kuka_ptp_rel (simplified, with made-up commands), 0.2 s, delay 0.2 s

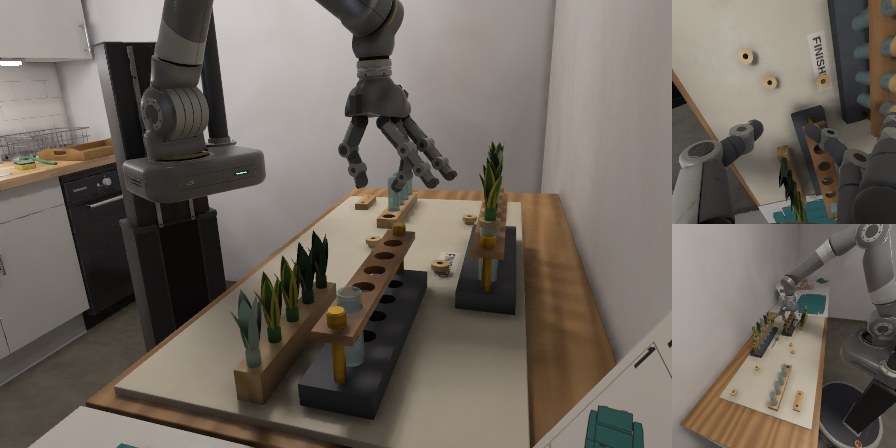R joints -18 19 2 107 -18 62 -6, 540 171 194, 2 0 -100, 99 17 2, 55, tips 0 -40 175, 30 125 157, 0 38 178, -30 124 157. Torso joints 812. Camera 1143 -422 380, -74 60 -30, 64 77 -5

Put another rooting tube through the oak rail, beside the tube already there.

PTP_REL {A1 -4.18, A2 -1.21, A3 1.61, A4 1.72, A5 -0.39, A6 -0.56, A7 6.29}
